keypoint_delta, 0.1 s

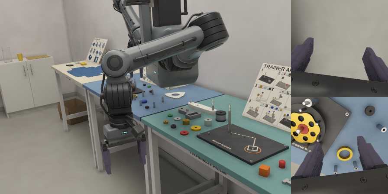R -97 470 2032, 0 100 0, 95 0 -32, 65. L -88 429 749, 0 100 0, -92 0 -39, 94. Base. Camera 601, -2 30 95, 100 7 0

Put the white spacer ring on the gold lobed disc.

R461503485511499491490499508 L500500500 B500500500
